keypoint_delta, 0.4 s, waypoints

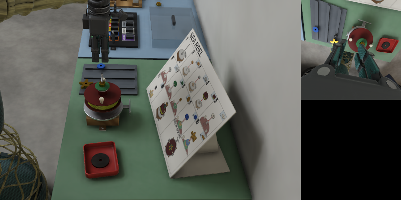R -124 649 942, -1 100 0, 4 0 -100, 35. Camera 881, 4 67 74, 100 -6 0

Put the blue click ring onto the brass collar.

R488504596499499505499499496
